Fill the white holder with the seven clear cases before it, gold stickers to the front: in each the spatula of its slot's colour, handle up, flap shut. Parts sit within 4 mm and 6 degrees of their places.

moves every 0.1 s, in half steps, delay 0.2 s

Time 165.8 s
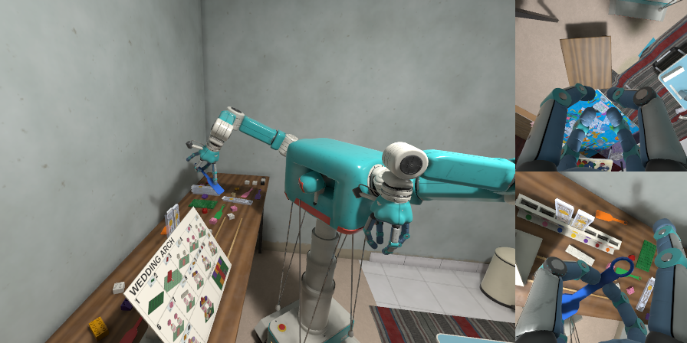C519 R441578486452585522542501591009t500490611i576500622m500512612r415500618e471531549 L578581373500600500513500599023t500518623i518500623m500482623r482500623e650538369

R465446431503466512500
R476462451503476510500
R487478476502488506500
hold
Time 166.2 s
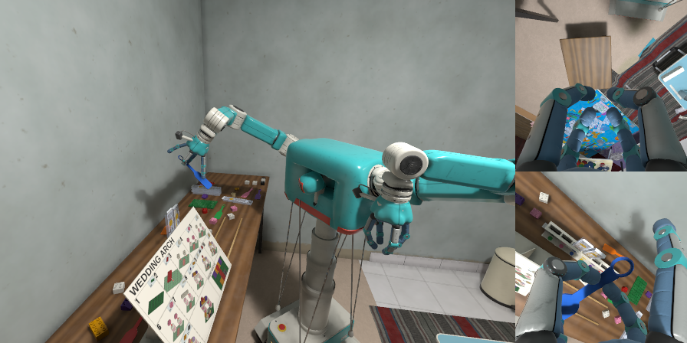C519 R432566469440580510516500599009t500490611i576500622m500512612r415500618e474528536 L578581373500600500513500599023t500518623i518500623m500482623r482500623e650538369

Rt500509492m500488493
hold
hold
hold
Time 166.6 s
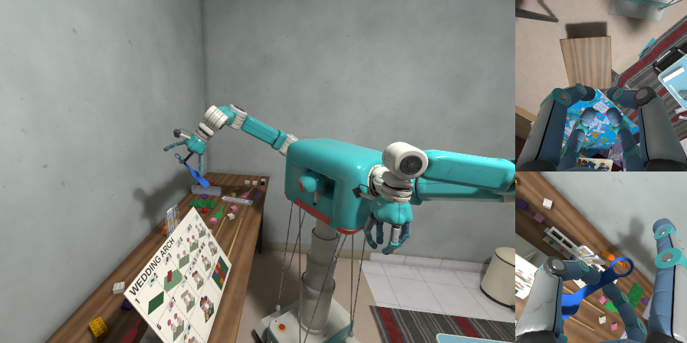C519 R431564467439579508513500599009t500490611i576500622m500512612r415500618e474527534 L578581373500600500513500599023t500518623i518500623m500482623r482500623e650538369

R502498501
hold
R502498501
hold
R502498501
hold
Rm500488492r497500498
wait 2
Rr497500498
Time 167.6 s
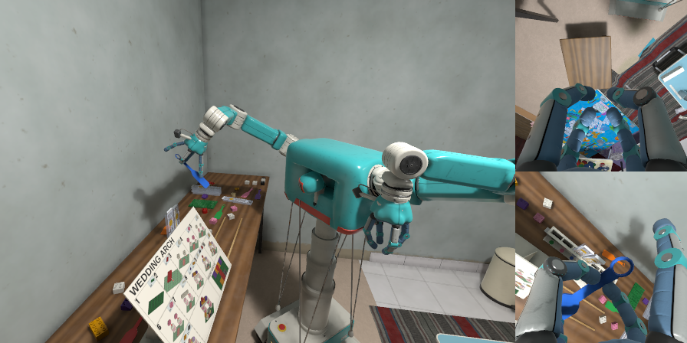C519 R431564467439579508513500599009t500489611i576500622m500512612r415500617e474527534 L578581373500600500513500599023t500518623i518500623m500482623r482500623e650538369

Rr497500498
Rm500490494
Rr497500498
hold
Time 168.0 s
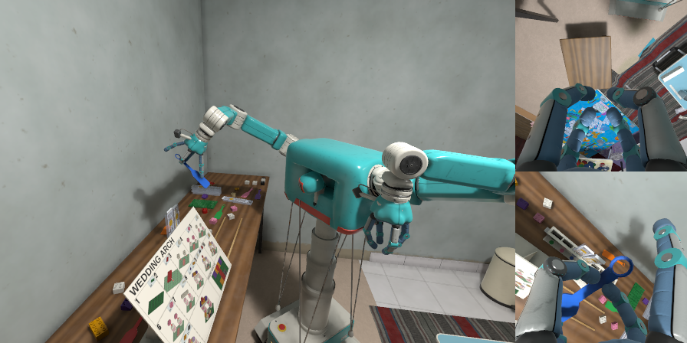C519 R431564467439579508513500599008t500489611i576500622m500511611r411500615e474527534 L578581373500600500513500599023t500518623i518500623m500482623r482500623e650538369

hold
hold
R489500505501496512500
R474504511502494529500
R457510518502492547500
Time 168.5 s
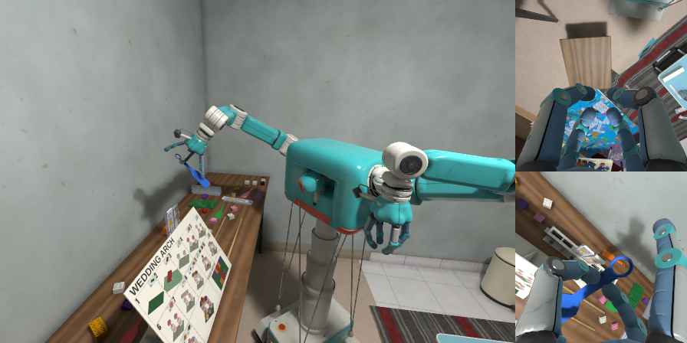C519 R431564467439579508513500599008t500489611i576500622m500511610r410500614e474527534 L578581373500600500513500599023t500518623i518500623m500482623r482500623e650538369

R446516521504490559500
R444532522505488565500
R447550519506488569500
R455562516505488565500
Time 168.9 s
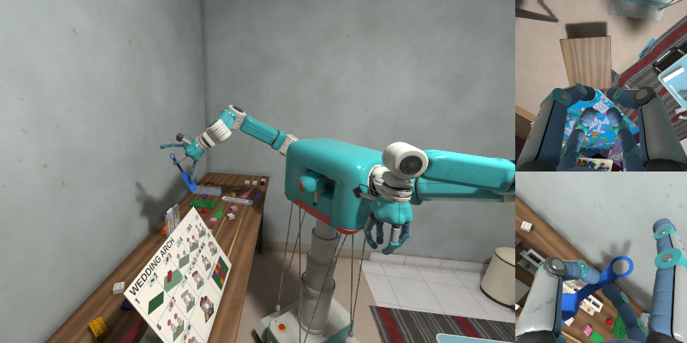C519 R422566470417555506507500600008t500489611i576500622m500511610r410500614e473529539 L578581373500600500513500599023t500518623i518500623m500482623r482500623e650538369

R466564511505488555500
R481554507502492537500e492534477
R495542504501496518500e501512473
R500526500
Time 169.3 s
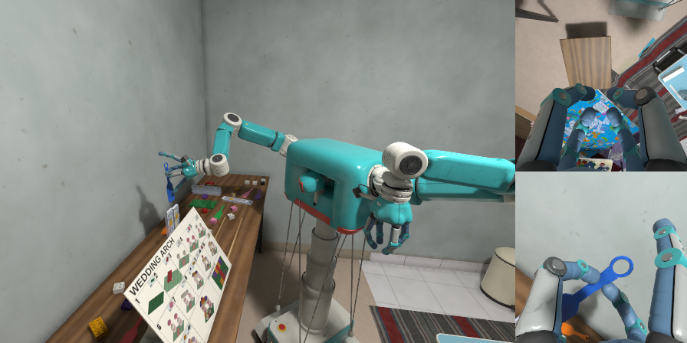C519 R411578473401512498498497600008t500489611i576500622m500511610r410500614e468539540 L578581373500600500513500599023t500518623i518500623m500482623r482500623e650538369

R501520502501500502500
R501516502
R504510501
R510502499
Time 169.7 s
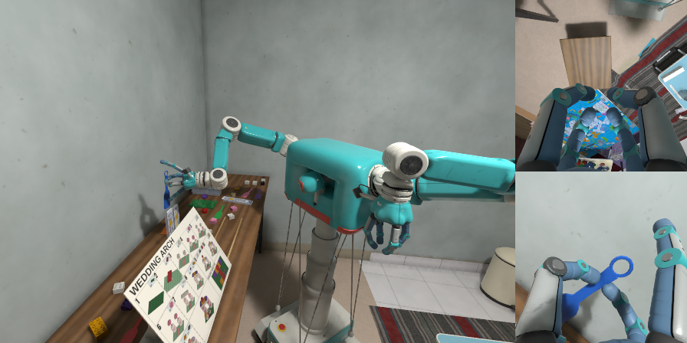C519 R411586474400503496496496600008t500489611i576500622m500511610r410500614e468542536 L578581373500600500513500599023t500518623i518500623m500482623r482500623e650538369

R512500499
R512500499
R510500499
R506504500e502498493
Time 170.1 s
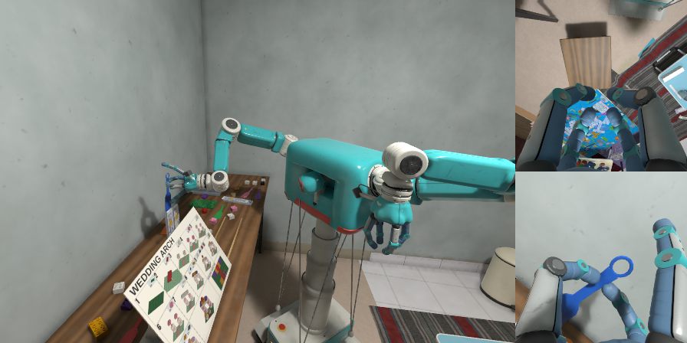C519 R412588474400503496496496600008t500489611i576500622m500511610r410500614e468543535 L578581373500600500513500599023t500518623i518500623m500482623r482500623e650538369

R502508501e503498489
R499512502499500498500e503498489
R494514502498500494500e502498493
R494512502498500486500e501496502
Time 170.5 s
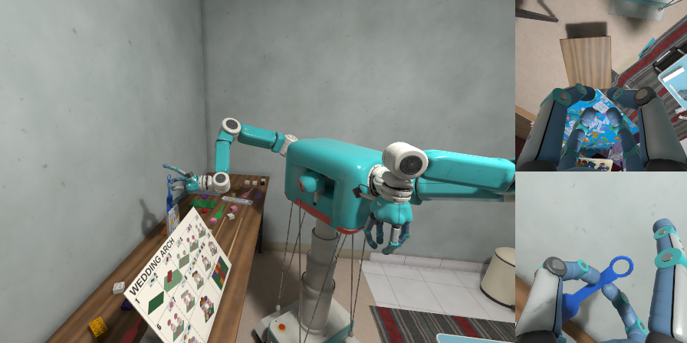C519 R413589473400503496496496600008t500489611i576500622m500511610r410500614e468543533 L578581373500600500513500599023t500518623i518500623m500482623r482500623e650538369

R494514502501500479500
R494518502502500470500
R496526501503502464500
R499536502502502462500
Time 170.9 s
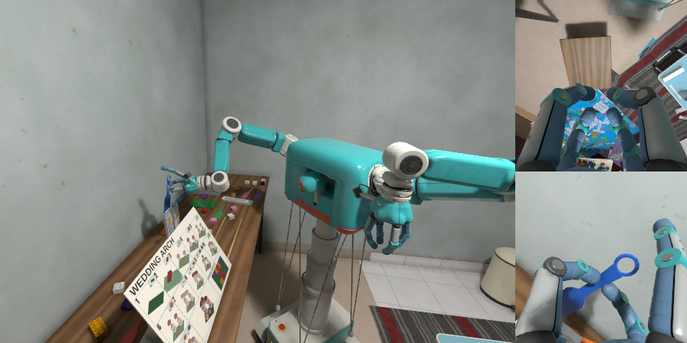C519 R412592474401512497496497600008t500489611i576500622m500510610r410500614e469542534 L578581373500600500513500599023t500518623i518500623m500482623r482500623e650538369

R499542502502500462500
R499546502502500460500m500493497r497500498
R497558505503500458500i495500503m500494496
R494552502502500462500i498500501
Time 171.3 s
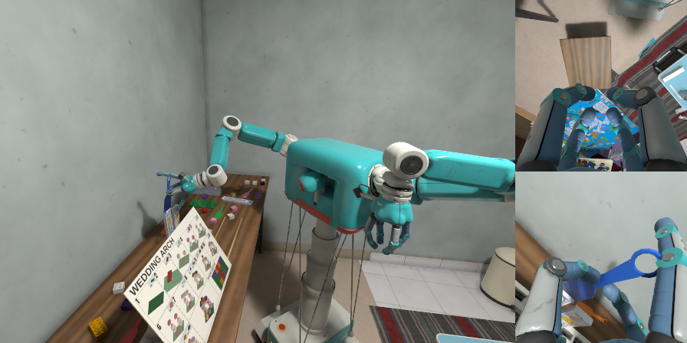C519 R412598473407536498497498600008t500489611i579500620m500511611r410500614e468541537 L579581373500600500513500599023t500518623i518500623m500482623r482500623e650538369

R498540499500500463500r497500498
R502530499500500471500i502500499r497500498
Rr497500498
Rr497500498
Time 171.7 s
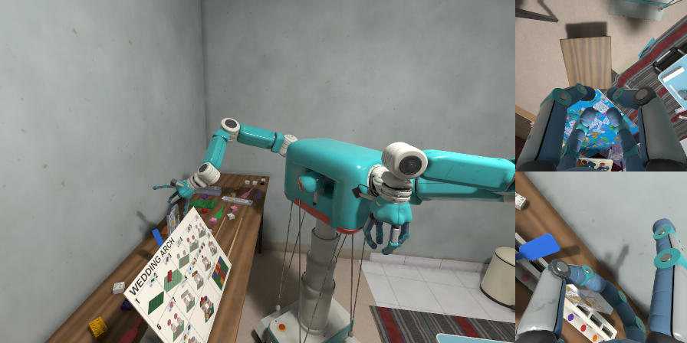C519 R411610474422562499496497600000t500496605i576500622m500507608r407500611e467544538 L578581373500600500513500599023t500518623i518500623m500482623r482500623e650538369

R502496501500500500500
R502496501r497500497
hold
hold
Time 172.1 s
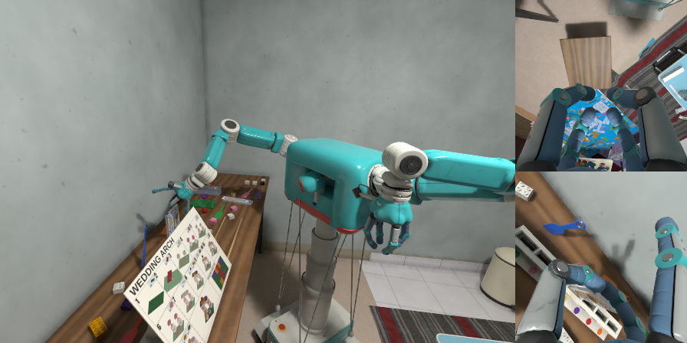C519 R411612474426567499496497600000t500496605i578500621m500507608r405500609e467545538 L578581373500600500513500599023t500518623i518500623m500482623r482500623e650538369

hold
Rr499500499
hold
hold
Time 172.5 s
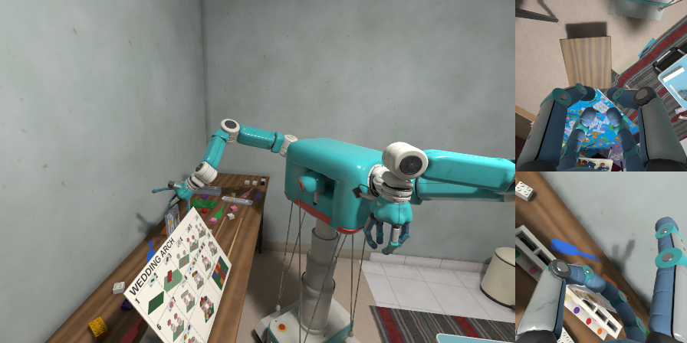C519 R411612474426567499496497600000t500496605i578500621m500507608r402500607e467545538 L578581373500600500513500599023t500518623i518500623m500482623r482500623e650538369

R501472502t500487506i517500488m500510503r502500502
R499446502t500485507m500511503
R504426501t500487506
R516418500i508500494m500506501
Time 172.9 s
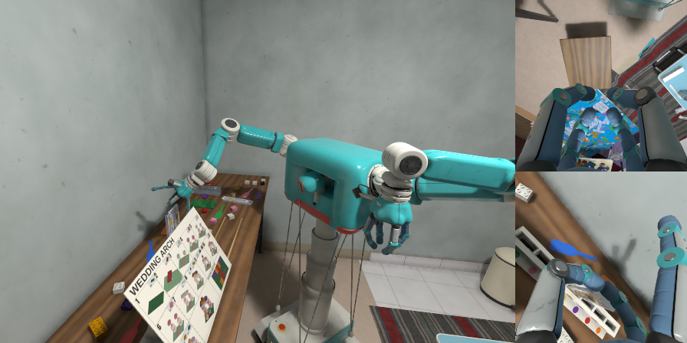C519 R411609474426567499496497600005t500492607i584500618m500510609r402500607e467544539 L578581373500600500513500599023t500518623i518500623m500482623r482500623e650538369

R542414495
R564418493
R562432493i501500499
R545452496
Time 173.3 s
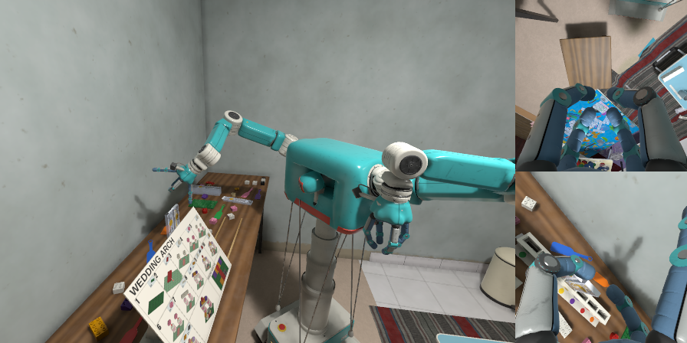C519 R417592473426567499496497600022t500482611i596500609m500518611r404500608e469535542 L578581373500600500513500599023t500518623i518500623m500482623r482500623e650538369

R522476498
R508492500
hold
hold
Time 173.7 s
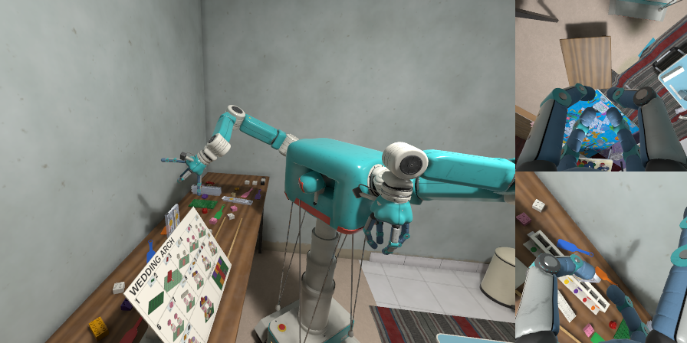C519 R425584472426567499496497600023t500482611i596500608m500518611r404500608e472529543 L578581373500600500513500599023t500518623i518500623m500482623r482500623e650538369

B500500499
R501498502 B500500492
B500500478
R501498504 L501498502 B500500462
B500499449
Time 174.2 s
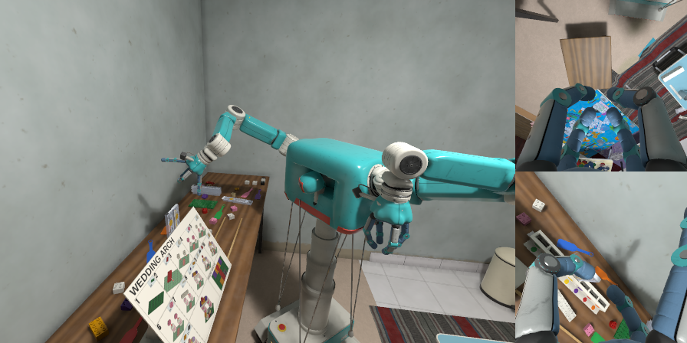C519 R425584473426567499497497600023t500482611i596500608m500518611r404500608e472529543 L578581373500600500514500599023t500518623i518500623m500482623r482500623e650538369

R499498502 L498498501 B500497439
L496498499 B500496431
R501498502 B500494429
R501498502 B500492431
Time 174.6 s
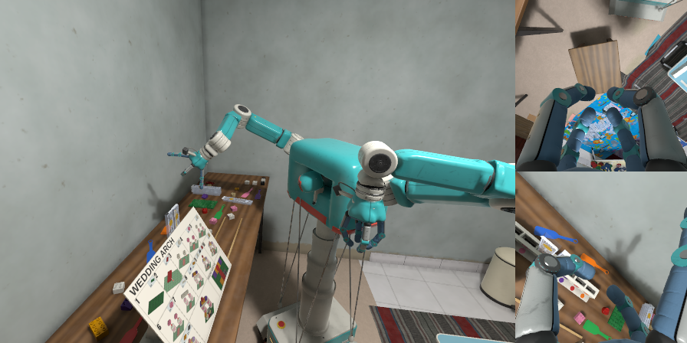C519 R424584495426567510511497599023t500482611i596500608m500518611r404500608e480529558 L561581374500600500527500596023t500518623i518500623m500482623r482500623e632538360

B500490436
B500488445
R499498498 B499486458
L502498499 B497484475
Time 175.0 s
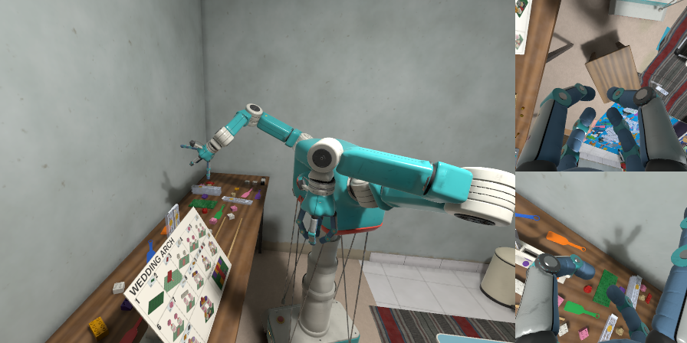C519 R427583527430567525531497595023t500482611i596500608m500518611r404500608e495529577 L535581380500600500547500588023t500518623i518500623m500482623r482500623e601538352

B496482489
R506494498 L508496500 B502482494
B516481497
R492504502 B531482511
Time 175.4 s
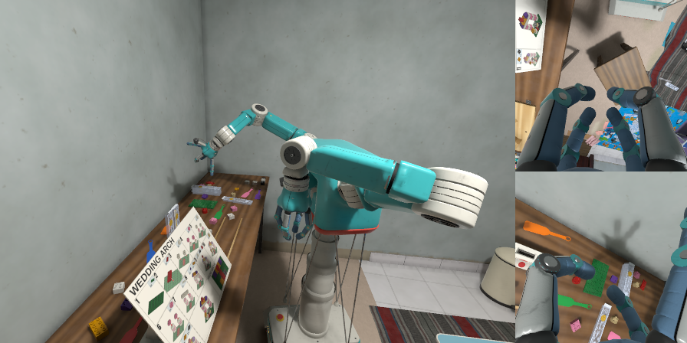C519 R429584539432567531539497592023t500482611i596500608m500518611r404500608e502529583 L525581384500600500554500584023t500518623i518500623m500482623r482500623e588538350

L487502497 B540484521
R494500493 L496502495 B541485522
B537486522
R509492502e501494496 B526486523
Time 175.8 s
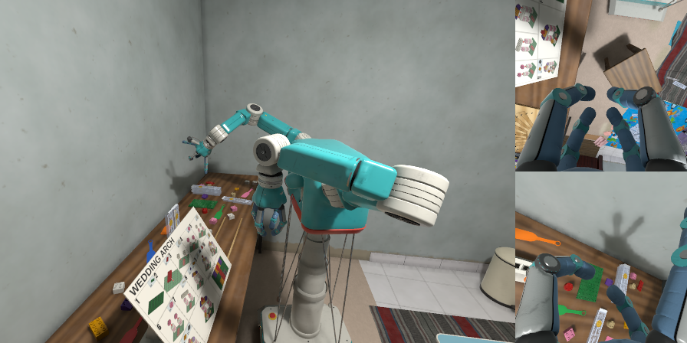C519 R417584545434567534543497590023t500482611i596500608m500518611r404500608e492529586 L506581386500600500558500581023t500518623i518500623m500482623r482500623e569538349

B511486524
B501486530
B497488528
B497489530
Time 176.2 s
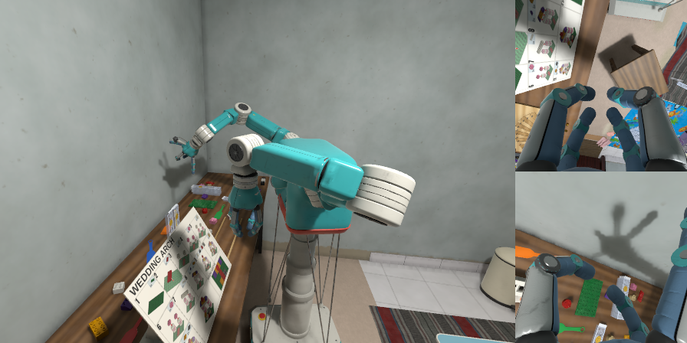C519 R403584542433567532541497591023t500482611i596500608m500518611r404500608e478528583 L496582385500600500556500583023t500518623i518500623m500482623r482500623e560538349

B498490542
L499500496 B498490556
R501496498 B498492565
R504496499 B498495567
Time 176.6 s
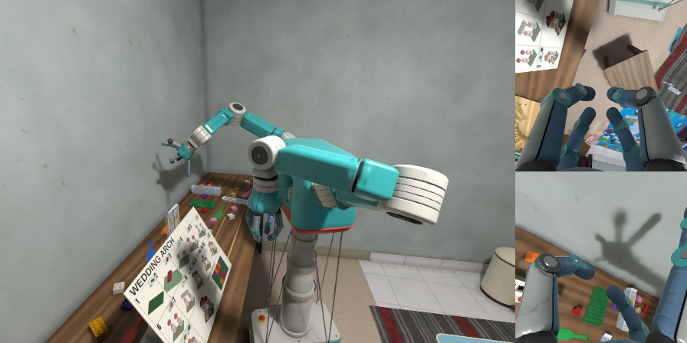C519 R400584527430567526532497595023t500482611i596500608m500518611r404500608e470528576 L508581380500600500548500588023t500518623i518500623m500482623r482500623e574538351

B498497571
B499498575
R501496498500498500500 B499501573
B500503568
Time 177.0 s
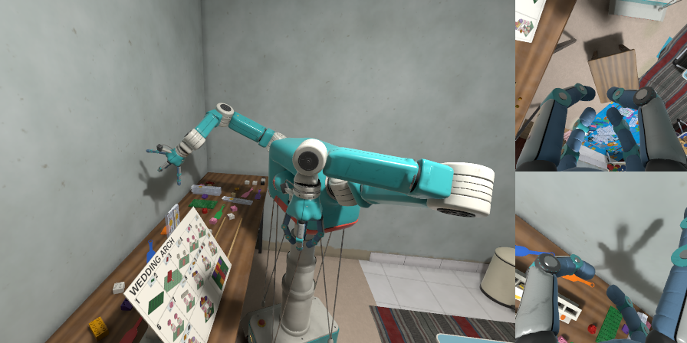C519 R397584496426567511512497599023t500482611i596500608m500518611r404500608e455528558 L532581374500600500529500596023t500518623i518500623m500482623r482500623e603538359

L500498500 B501505562
B501507555
B501508544
R499498504 B501510531
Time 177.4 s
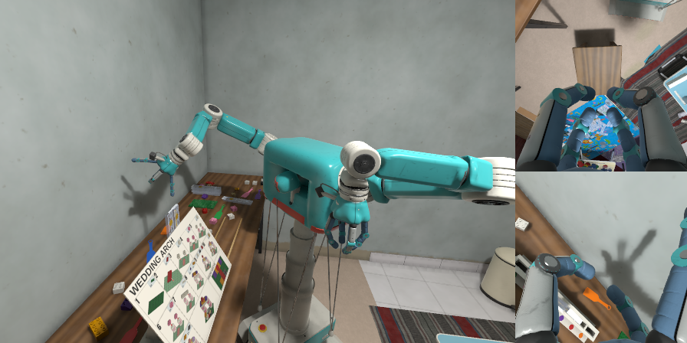C519 R400583465426567495491497600023t500482611i596500608m500518611r404500608e444528537 L557581372500600500509500600023t500518623i518500623m500482623r482500623e629538372

L498498501 B500511517
R497498505500502500500 L496498501
R502496506
hold
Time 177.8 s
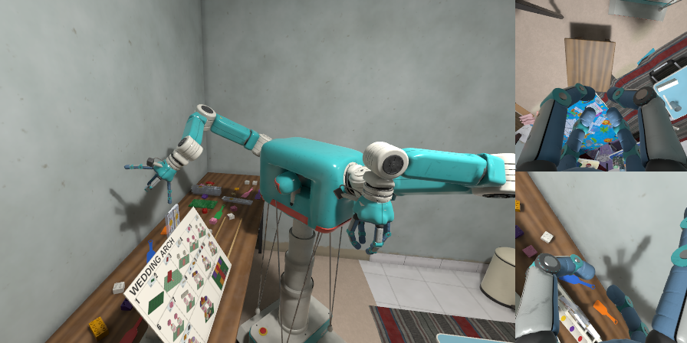C519 R402584450427567488482497598023t500482611i596500608m500518611r404500608e439528526 L568582373500600500500500600023t500518623i518500623m500482623r482500623e640538380

hold
hold
hold
hold
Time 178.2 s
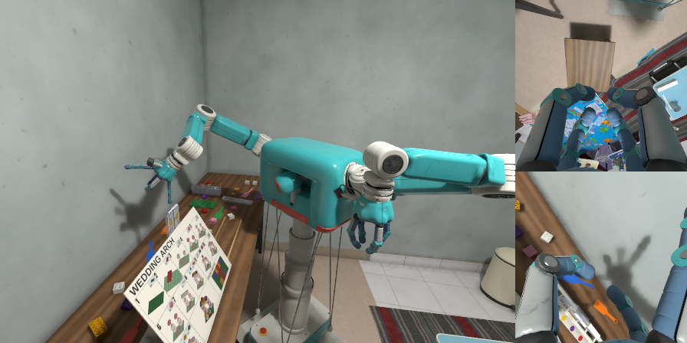C519 R403584450427567489482497598023t500482611i596500608m500518611r404500608e439528526 L568581373500600500499500600023t500518623i518500623m500482623r482500623e640538380

R497498526499510498500 B500500500
R491502556498520494500
R484504585499532490500
R480506609498542486500
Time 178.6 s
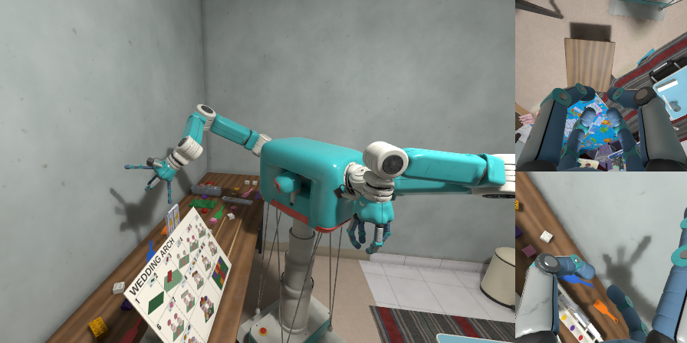C519 R402584452427567491485497599023t500482611i596500608m500518611r404500608e439528527 L568581373500600500499500600023t500518623i518500623m500482623r482500623e640538380

R481506619498546486500
R481506621498548486500
R482506623496552485500e499500566
R486506622493556483500e501502566
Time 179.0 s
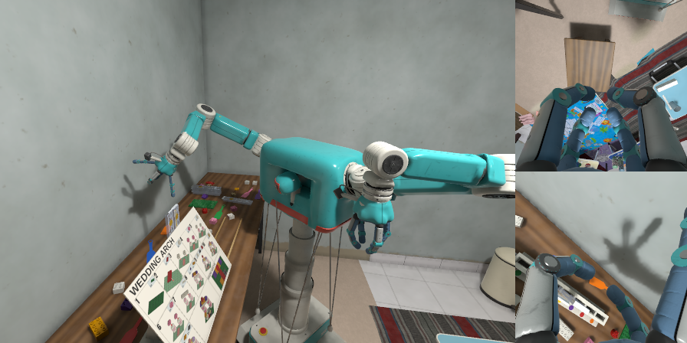C519 R398585474433574510513499599023t500482611i596500608m500518611r404500608e437528539 L568581373500600500499500600023t500518623i518500623m500482623r482500623e640538380

R491508621491558484500e502508568
R496514613491560484500e503512563
R502534591488564485500e499518544
R507558562486566487500e494526522
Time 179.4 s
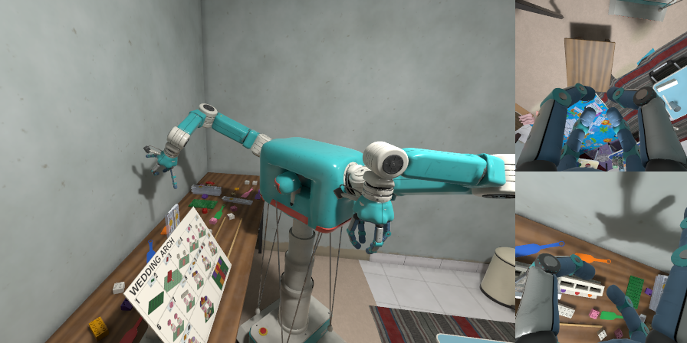C519 R396588501451582530552500585023t500482611i596500608m500518611r404500608e437529555 L568581373500600500499500600023t500518623i518500623m500482623r482500623e640538380

R510586530484570488500e485534500
R510604508480572489500
R508612490479574493500
R502612479478574496500
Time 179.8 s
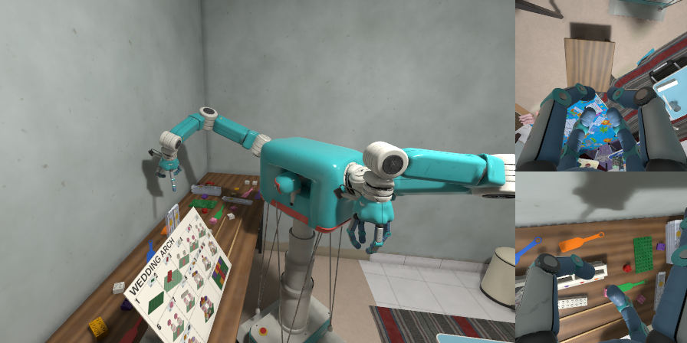C519 R398600516478589539587500550023t500482611i596500608m500518611r404500608e436535560 L568581373500600500499500600023t500518623i518500623m500482623r482500623e640538380

R492608471477572500500
R483606467476572502500
R474604464476572504500
R468598465479570508500
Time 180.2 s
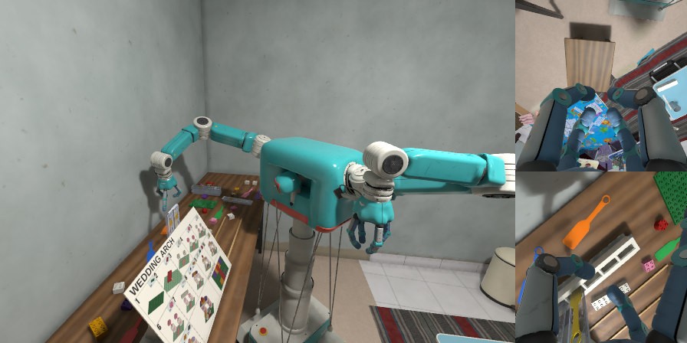C519 R399626512501595530600500496023t500482611i596500608m500518611r404500608e431547555 L568581373500600500499500600023t500518623i518500623m500482623r482500623e640538380

R471578471484556509500
R480552479489538505500e498530478
R491524490495520504500e498512484
R497504497e501504496
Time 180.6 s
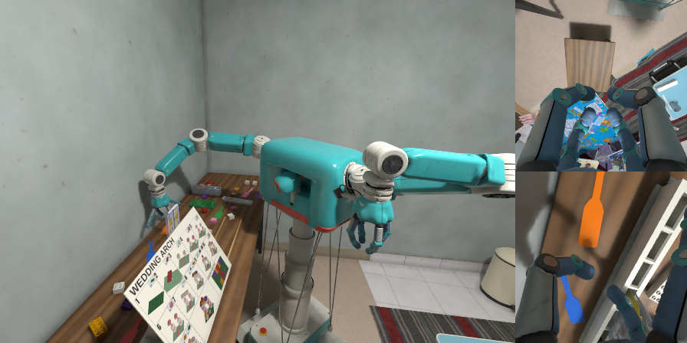C519 R393647504507599513585500448023t500482611i596500608m500518611r404500608e429561548 L568581373500600500499500600023t500518623i518500623m500482623r482500623e640538380

hold
hold
R504522499500506500500
R505546496500510500500
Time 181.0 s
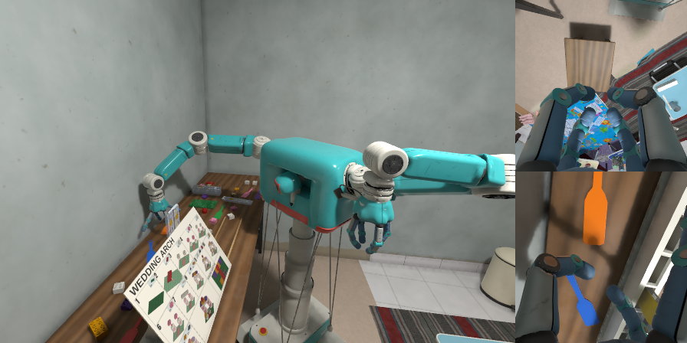C519 R391651502507599510580500440023t500482611i596500608m500518611r404500608e428562546 L568581373500600500499500600023t500518623i518500623m500482623r482500623e640538380

R505558496500510500500
R501558498498510501500
R502552499
R502540499
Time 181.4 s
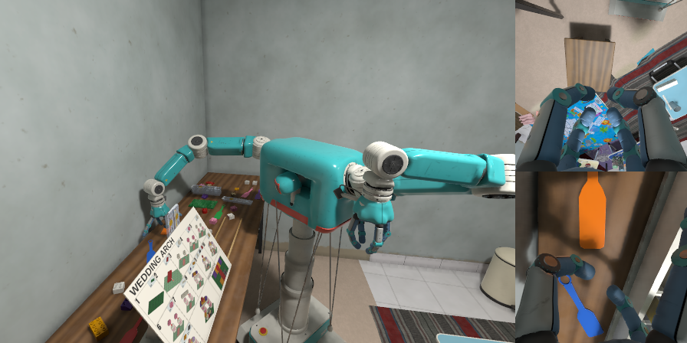C519 R392659502508599510577500436023t500482611i596500608m500518611r404500608e428568544 L568581373500600500499500600023t500518623i518500623m500482623r482500623e640538380

R500526500
R500516500
R501506502
hold
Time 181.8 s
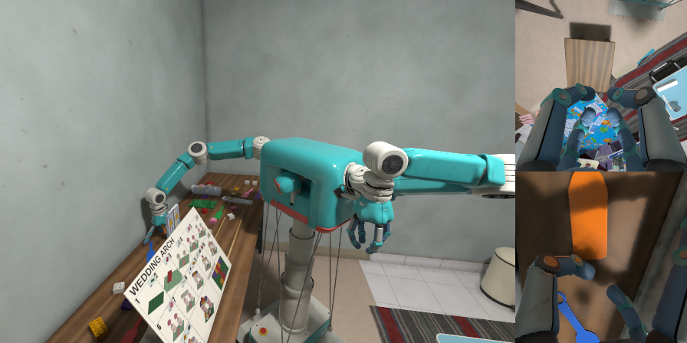C519 R392669501508599509575500434023t500482611i596500608m500518611r404500608e429575541 L568581373500600500499500600023t500518623i518500623m500482623r482500623e640538380

hold
hold
hold
R500496500
hold
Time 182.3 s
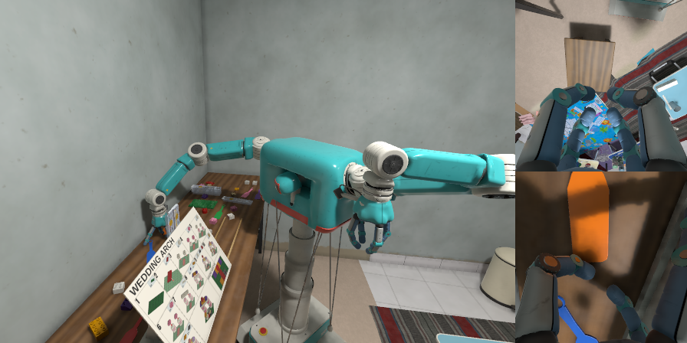C519 R392670501508599509575500434023t500482611i596500608m500518611r404500608e429575541 L568581373500600500499500600023t500518623i518500623m500482623r482500623e640538380

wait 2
R501498504500496500500
R500500508500490500500
R501500512500486500500
R501498512500484500500
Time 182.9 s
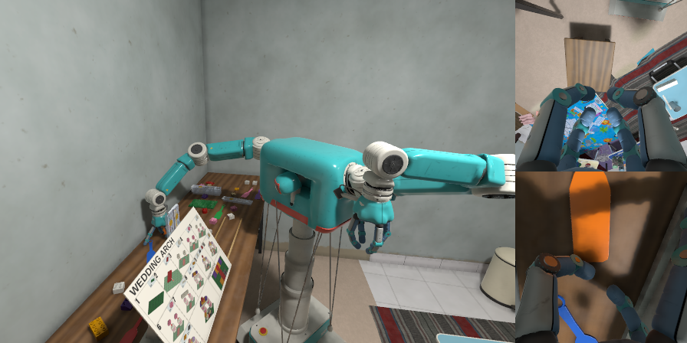C519 R392670502507599509577500436023t500482611i596500608m500518611r404500608e429575541 L568581373500600500499500600023t500518623i518500623m500482623r482500623e640538380

R499498513500482500500
R500498515500482500500
R500498515500482500500
R502498514500482500500
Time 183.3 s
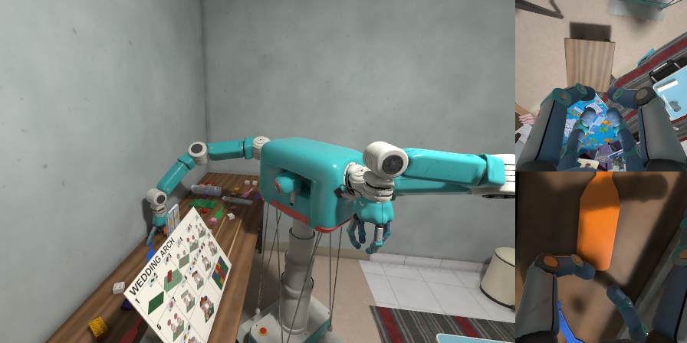C519 R392670504506599510584500446023t500482611i596500608m500518611r404500608e429575543 L568581373500600500499500600023t500518623i518500623m500482623r482500623e640538380

R501496512500482500500
R501496512500482500500
R503498512501482502500
R504498514501482502500
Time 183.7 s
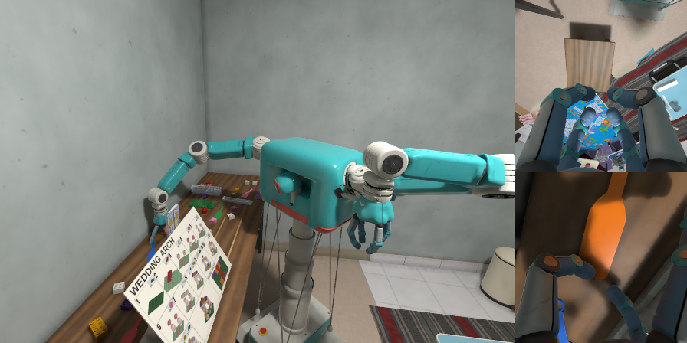C519 R392670507505599510591500458023t500482611i596500608m500518611r404500608e429574545 L568581373500600500499500600023t500518623i518500623m500482623r482500623e640538380

R501496512500482500500
R501498512500484500500
R502498508500490500500
hold
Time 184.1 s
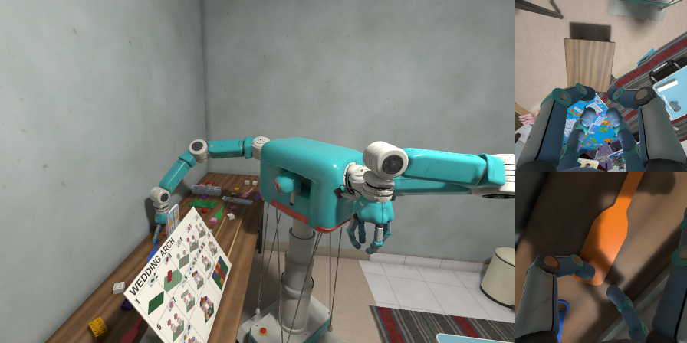C519 R392670510503599511596500471023t500482611i596500608m500518611r404500608e429573547 L568581373500600500499500600023t500518623i518500623m500482623r482500623e640538380

hold
hold
R502498499500498500500
R502498499500494500500
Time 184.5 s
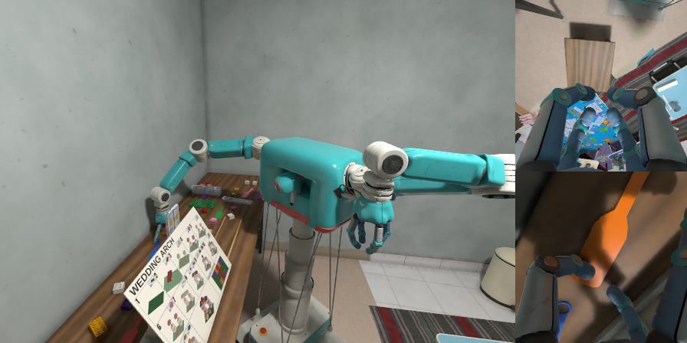C519 R392670510503599511597500474023t500482611i596500608m500518611r404500608e429573548 L568581373500600500499500600023t500518623i518500623m500482623r482500623e640538380

R500498500500492500500
R501496502500492500500
R501494502500494500500
R500486500500496500500
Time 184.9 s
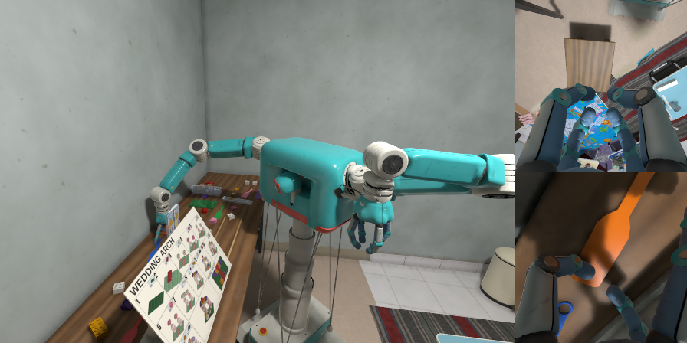C519 R392670510502599511598500478023t500482611i596500608m500518611r404500608e429573548 L568581373500600500499500600023t500518623i518500623m500482623r482500623e640538380

R502468499
R505446495498496501500
R509424481488486501500
R514414469480476503500
